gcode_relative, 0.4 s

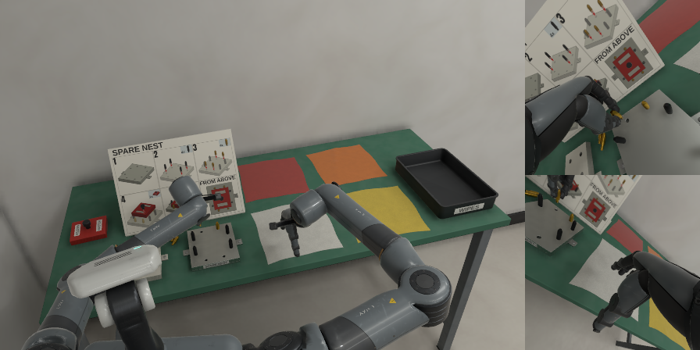R 571 -266 921, 0 0 -100, 99 17 0, 96, tips 17 -13 122, 29 106 123, 6 107 125, -18 107 121. L 709 30 897, -1 0 -100, -98 -18 1, 0, tips 16 -35 123, 24 -57 125, 6 -45 64, -14 -42 57. Base. Camera -315 -205 1778, 82 1 -58, -2 -100 -6

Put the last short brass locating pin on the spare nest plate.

T2 G91 G1 X0.6 Y-0.7 Z-14.3 A-0.1 B-0.3 C0.0 S0.0
